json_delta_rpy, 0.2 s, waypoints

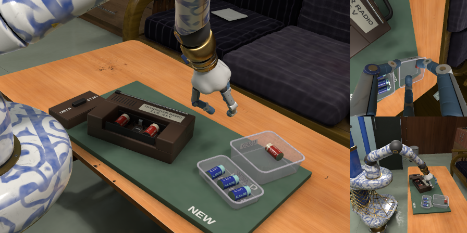R 641 130 604, 49 6 -87, 80 -43 42, 39, tips 0 -28 147, 24 14 147, -24 14 147. Base. Camera 29 -635 1164, 45 72 -53, 87 -48 10

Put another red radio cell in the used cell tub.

{"arm": {"position": {"x": -53.6, "y": 30.9, "z": -4.2}, "rotation": {"roll": -0.5, "pitch": 4.8, "yaw": -10.8}, "thumb": {"thumb_x": 0.0, "thumb_y": -0.7, "thumb_z": 0.0}, "index": {"index_x": 0.3, "index_y": 0.1, "index_z": 0.1}, "middle": {"middle_x": -0.5, "middle_y": 0.6, "middle_z": 0.1}}, "base": {"forward": 0.1, "left": 0.0, "turn_left": 0.0}}
